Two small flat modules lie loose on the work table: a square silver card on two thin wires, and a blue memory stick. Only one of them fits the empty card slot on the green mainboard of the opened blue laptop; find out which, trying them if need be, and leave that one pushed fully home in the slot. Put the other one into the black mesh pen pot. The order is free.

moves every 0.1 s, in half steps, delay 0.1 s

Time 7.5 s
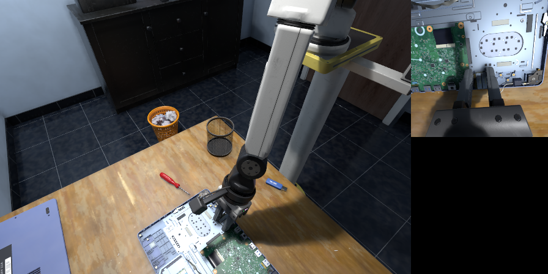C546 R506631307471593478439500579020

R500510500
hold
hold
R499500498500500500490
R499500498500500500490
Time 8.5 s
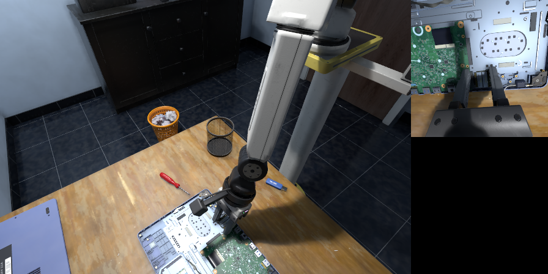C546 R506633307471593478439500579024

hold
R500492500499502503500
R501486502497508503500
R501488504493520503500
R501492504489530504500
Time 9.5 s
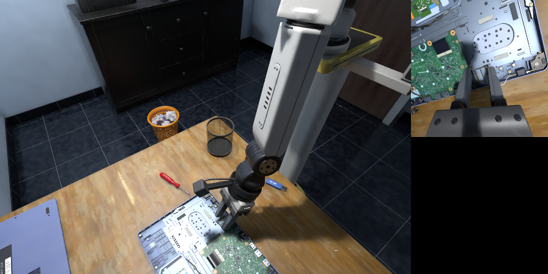C546 R506630308462589476461508592024

hold
hold
hold
R500504506502498499489
R498510512504498499500
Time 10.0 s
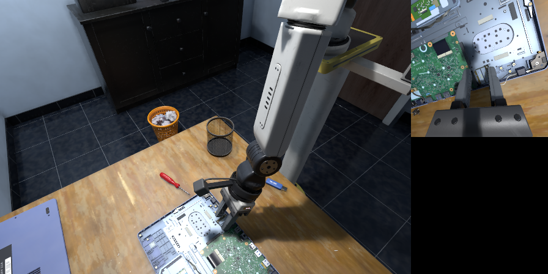C546 R506630308461589476463509592024

R498512512
R500510504
R500508500
R499508498
R501506497500498500500
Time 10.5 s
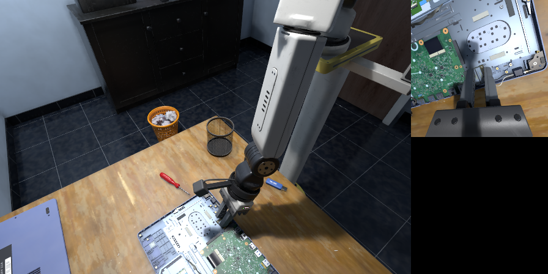C546 R506633310462589477462508592013

hold
R503502497
R503500497
hold
hold
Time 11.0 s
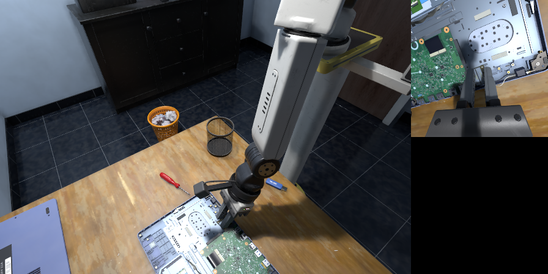C546 R507633309462589477461508592013

hold
hold
hold
hold
R500496500
R500492500501498502487
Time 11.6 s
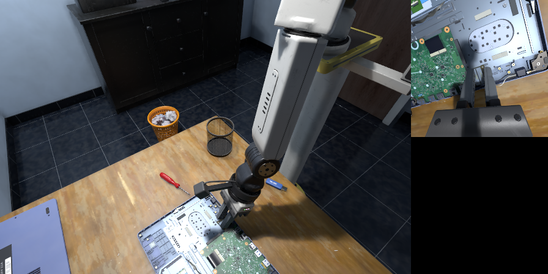C546 R507633309462589477461508592013

R500490500503492503500
R502490499506484504500
R501496497509480505500
R499502498509482505500
R500508500505488502500
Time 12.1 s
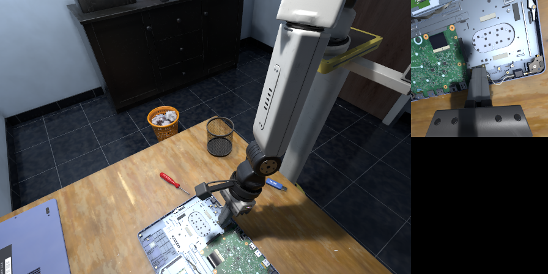C546 R507631309462589476452503588000

R500510500
R500510500
R500506500
R501504502
R503504503502500499500
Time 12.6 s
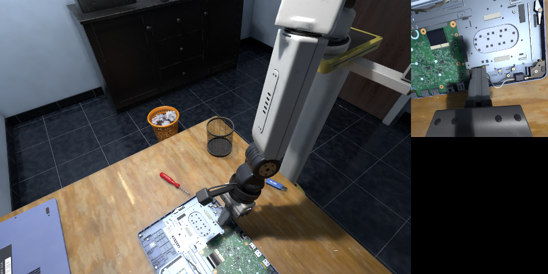C546 R507633309462589476448500585000

R504504500
R506504498
R507504497500498500500
R507504495
R505500496
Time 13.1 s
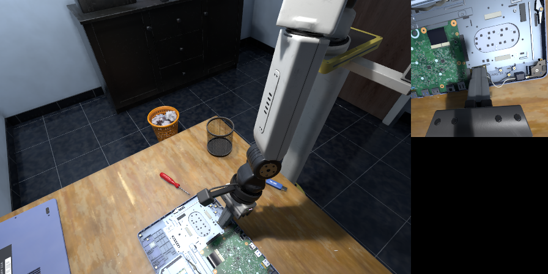C546 R507633309462589477448500585000

R504498499
R504490499
R506484500498498501520
R513484499500496500500
R517488500
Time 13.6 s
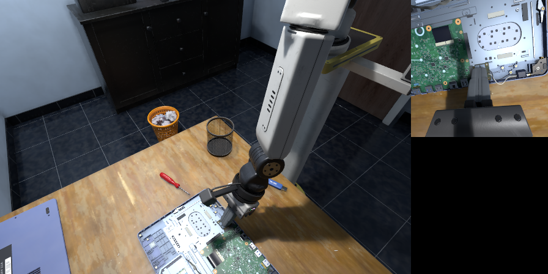C546 R509631308462589476447500585008

R513494499
R504498500
hold
R500500500500498500500
hold
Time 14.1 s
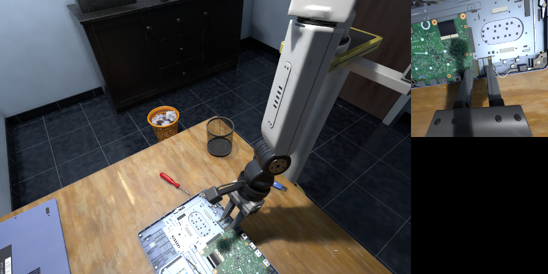C546 R511630308462589476446500584020

hold
hold
R488502503500504500480
R477506503498506501500
R477508503
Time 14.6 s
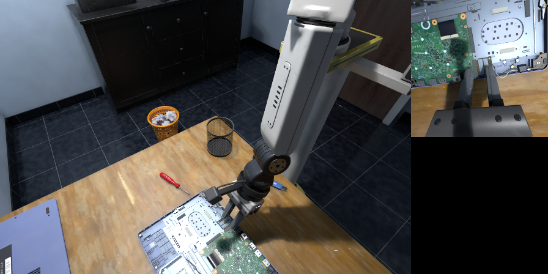C546 R510630308462589476446500584009

R486510502498504501500
R492512501500502500500
R498512501
R500508500
R500506500
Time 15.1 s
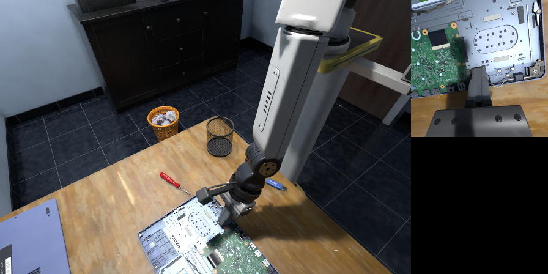C546 R507633309462589476448500585000

R500504500
R503504501502500499500
R504504500
R506504500
hold
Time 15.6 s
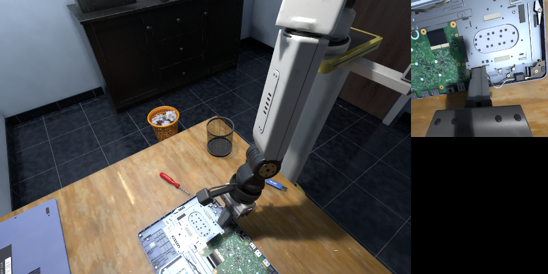C546 R507633309461589477448500585000

R506504500
R508504499499498498500
hold
R506500498502498499500
R504498499
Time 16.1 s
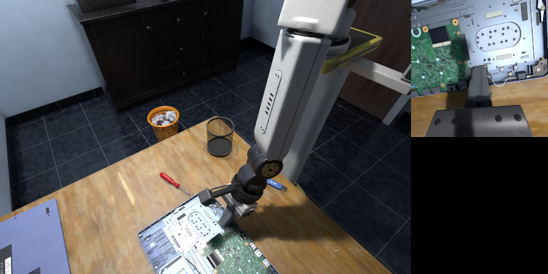C546 R508633308462589476448500585000

R504492499
R506486500498498501520
R513484499
R515486500500498500500
R511492500
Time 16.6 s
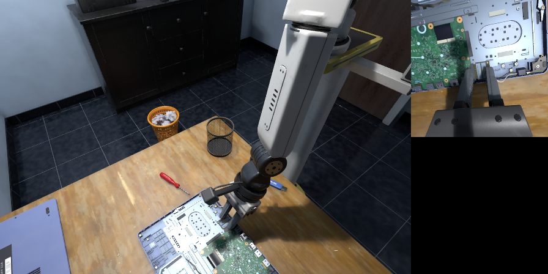C546 R510631308462589476446500584020

hold
hold
hold
R490502502500502500480
R479506502
R477510503498504501500
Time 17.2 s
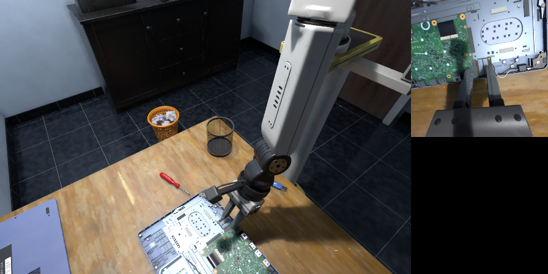C546 R510630308462589476446500584018

R484510502
R493512503500502500500
R498512501
R500510500
R500506500
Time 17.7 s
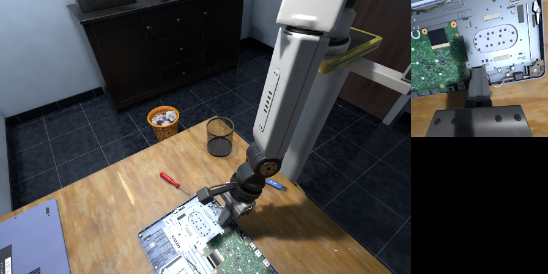C546 R507633309461589476448500585000

R503504501502500499500
R503504503
hold
hold
R504504500
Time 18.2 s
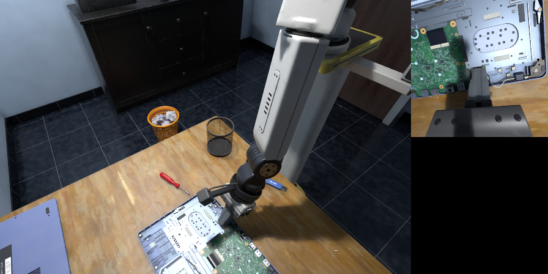C546 R507633309461589477448500586000

R506504498499498498500
R507504497
R507504495
R505500496
R504498499
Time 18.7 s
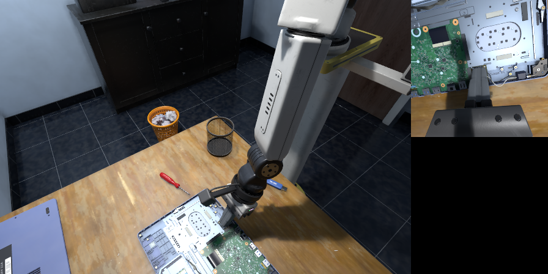C546 R508633308462589476447500585000

R504492499500498500500
R504488499500498500513
R509486501500498500500
R512486502500498500500
R509492501
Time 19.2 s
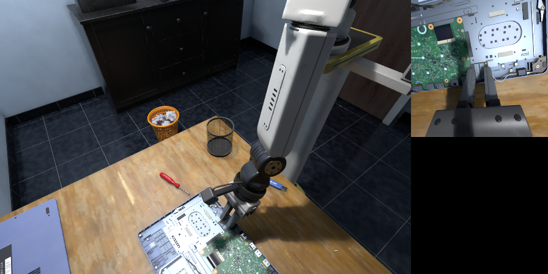C546 R510631308462589476446500584013

hold
hold
hold
R492506501500502500487
R485512500
R487514499500502500500
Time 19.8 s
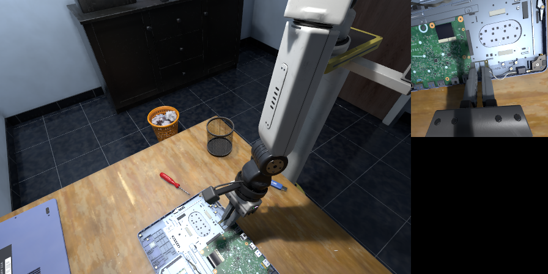C546 R510630308462589476446500584007

R494512500
R500510500
R500508500
hold
R499504503
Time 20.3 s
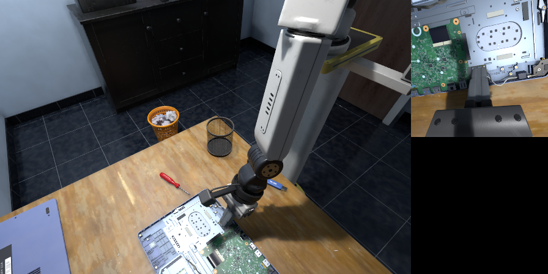C546 R508633308462589476447500585000

R497504503
R496502506502502499500
R498498505
R501492504500500500500
R509484501
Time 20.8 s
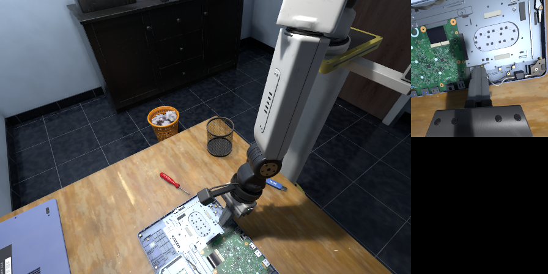C546 R508633309462590477448500585000

R513480499500498500500
R510486498
R504496500500498500500
hold
hold
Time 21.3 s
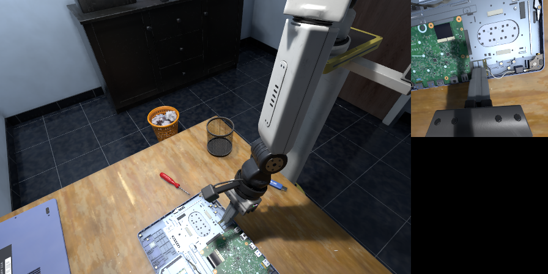C546 R510630309462589476446500584000

hold
R506494504506486498500
R514490507513472495500
R517488510515466494500
R518488512513466495540
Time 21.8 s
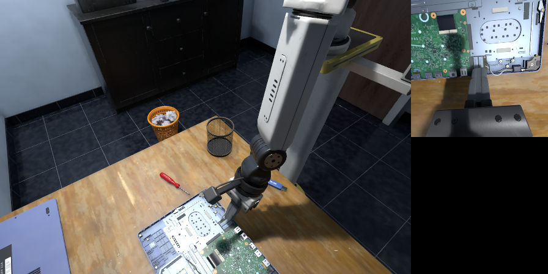C546 R511628310467592477436497577000

R519488514512464493500
R519488514510464494500
R518490512510464494500
R519492514510464492500
R519494514508464493500
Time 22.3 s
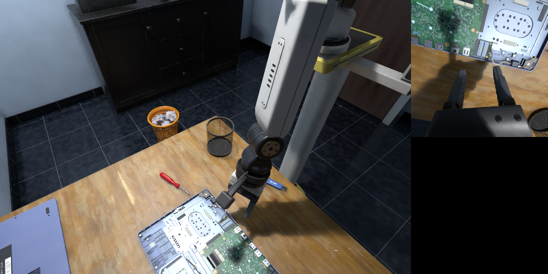C546 R516626313479595477416494555040

R519494514508464493500
R519496516505464491500
R519498516505464491500
R521498515503464490500
R521500515501464491500
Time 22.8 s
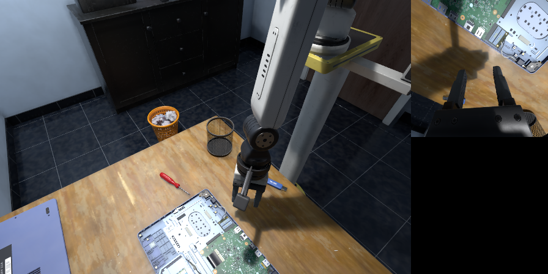C546 R521624317495598479402499521040

R521500515501464491500
R522502517500464489500
R522502517498464490500
R522502517496464491500
R520502518494464490500
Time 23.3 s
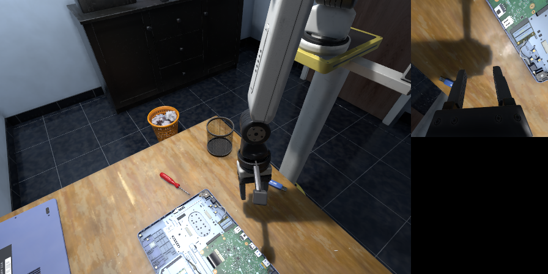C546 R527624322510597479401508488040

R521502520493464488500
R523502519491464489500
R523502519489466489500
R523502519487466490500
R523500519487466488500
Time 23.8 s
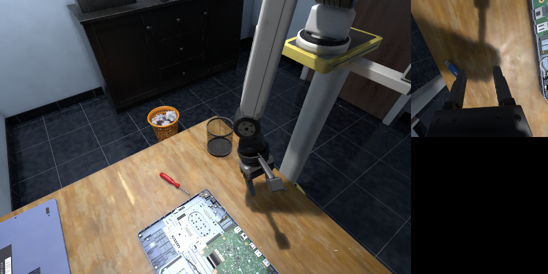C546 R533625326526594477411515457040

R522500521485468489500
R522502521482470488500
R523502521480470489500
R523500521478470489500
R522500521477472490500
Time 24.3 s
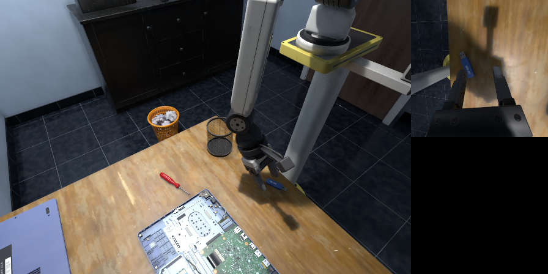C546 R539625332543586473429514431040

R522502521475476491500
R522502521473478492500
R521502520473478492500
R513500512481486495500
R504500505
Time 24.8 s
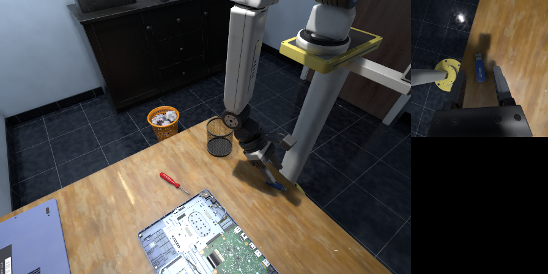C546 R544625337556575465446501416040

hold
hold
hold
R500524500502500499496
R499548498
R502546499
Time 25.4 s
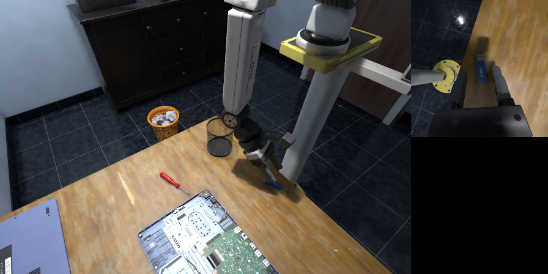C546 R544627337556574464446500416036

R500530500500502500500
R500520500
R500516500
R500510500
hold
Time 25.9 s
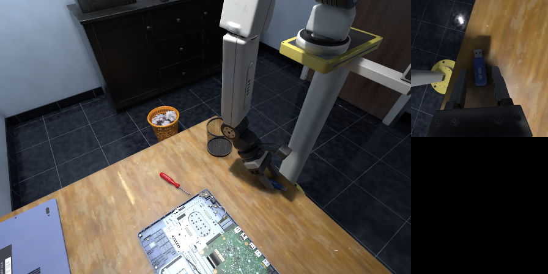C546 R545635337556574464445500416036

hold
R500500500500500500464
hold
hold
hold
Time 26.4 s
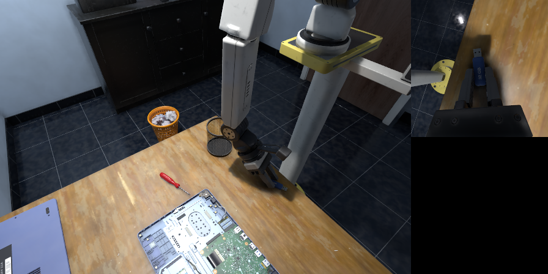C546 R545636337556574464445500416017

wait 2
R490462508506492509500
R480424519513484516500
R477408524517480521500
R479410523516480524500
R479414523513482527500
